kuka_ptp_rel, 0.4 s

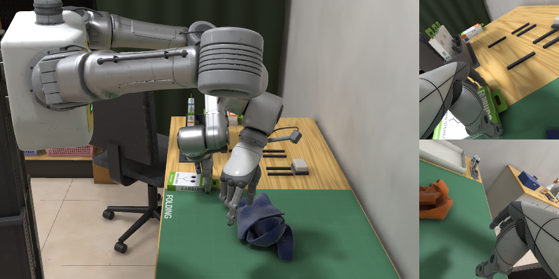R joints 96 69 -109 129 107 -92 -152, 445 -339 1013, -1 0 -100, -72 -70 1, 53, tips 11 4 134, 16 99 135, 7 47 80, -11 44 71. L joints 83 20 -110 99 -114 92 2, 477 89 839, 17 -3 -98, -25 -97 -2, 54, tips 11 -4 134, 16 -102 136, 7 -47 78, -10 -44 69. Torso joints 794. Base. Camera 143 -1241 1636, 22 88 -43, 97 -23 2

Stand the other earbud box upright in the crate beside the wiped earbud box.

L: PTP_REL {A1 0.92, A2 0.71, A3 0.48, A4 1.62, A5 0.71, A6 0.65, A7 0.42}
L: GRIP(38.7)
L: SET_thumb({thumb_x 0.1, thumb_y -0.2, thumb_z -0.3})
L: SET_index({index_x 0.0, index_y 1.0, index_z 0.1})
L: SET_middle({middle_x 0.0, middle_y -0.1, middle_z -2.5})
L: SET_ring({ring_x 0.0, ring_y -1.1, ring_z -3.6})
